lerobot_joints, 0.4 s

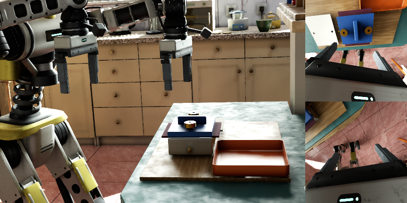R joints 112 60 -92 124 -71 98 -115, 339 -220 243, 0 0 -100, 0 -100 0, 110. L joints 104 17 -97 82 -77 89 -116, 477 43 202, 0 0 -100, 0 -100 0, 110. Torso joints 388. Base. Camera 1087 -1208 469, -47 85 -22, 88 47 -6
{"right_j1.pos": 112.3, "right_j2.pos": 60.1, "right_j3.pos": -91.6, "right_j4.pos": 124.3, "right_j5.pos": -70.7, "right_j6.pos": 98.3, "right_j7.pos": -114.5, "right_grip.pos": 100, "left_j1.pos": 103.9, "left_j2.pos": 17.4, "left_j3.pos": -96.8, "left_j4.pos": 81.9, "left_j5.pos": -76.5, "left_j6.pos": 89.4, "left_j7.pos": -116.4, "left_grip.pos": 100, "t1.pos": 388.0, "forward.pos": 0.0, "left.pos": 0.0, "turn_left.pos": 0.0}

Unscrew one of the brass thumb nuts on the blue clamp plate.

{"right_j1.pos": 112.2, "right_j2.pos": 60.1, "right_j3.pos": -91.6, "right_j4.pos": 124.3, "right_j5.pos": -70.7, "right_j6.pos": 98.3, "right_j7.pos": -114.5, "right_grip.pos": 100, "left_j1.pos": 101.6, "left_j2.pos": 20.5, "left_j3.pos": -97.3, "left_j4.pos": 83.5, "left_j5.pos": -78.9, "left_j6.pos": 88.1, "left_j7.pos": -127.9, "left_grip.pos": 69, "t1.pos": 387.9, "forward.pos": 0.0, "left.pos": 0.0, "turn_left.pos": 0.0}
